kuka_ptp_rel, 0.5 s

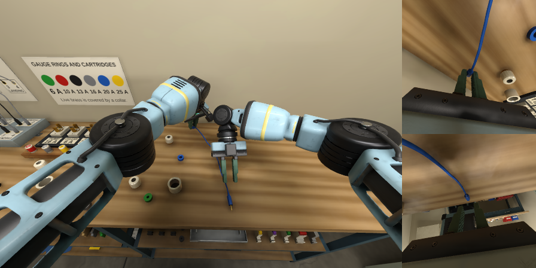R joints 111 16 -100 70 127 -108 54, 432 -95 58, -73 -5 -68, 6 -100 1, 23. L joints 114 -14 -97 16 83 -80 -117, 703 41 66, 22 13 -97, -52 86 0, 12. Torso joints 417. Base. Head 0 42. Camera 192 0 471, 74 0 -67, 0 -100 0

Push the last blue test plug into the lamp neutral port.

R: PTP_REL {A1 -0.70, A2 0.62, A3 -0.14, A4 1.72, A5 -0.36, A6 1.13, A7 0.69}
R: GRIP(19.3)
L: GRIP(0.5)
